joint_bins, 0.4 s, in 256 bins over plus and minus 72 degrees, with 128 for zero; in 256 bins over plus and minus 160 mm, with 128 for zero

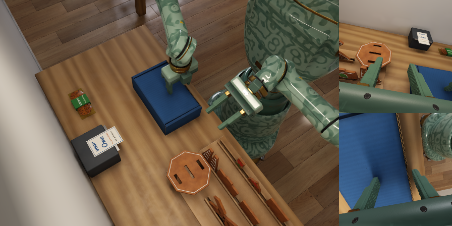R joints 109 24 -102 94 -111 98 -47, 504 -84 936, -3 1 -100, -100 7 3, 64. L joints 106 40 -97 135 62 -106 128, 529 115 1047, 89 -8 -46, -9 -100 -1, 50. Torso joints 270. Base. Camera 871 313 1793, -29 -34 -89, -80 59 3

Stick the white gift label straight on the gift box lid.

133 123 128 118 121 124 126 157 128 128 128 128 128 128 128 116 128 128 128 128
